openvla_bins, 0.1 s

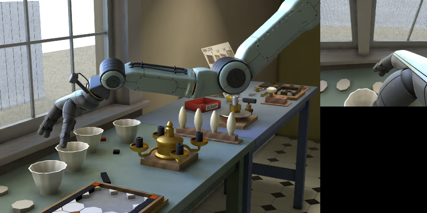R -309 88 1401, -40 91 -7, -57 -19 80, 115, tips 19 -13 148, 31 125 149, 8 126 150, -13 48 79. Base. Camera 1377, 0 -97 -23

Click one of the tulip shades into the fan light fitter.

128 135 130 128 128 128 255 128 128 128 128 128 128 128 128 128 128 128 128 128 128 128
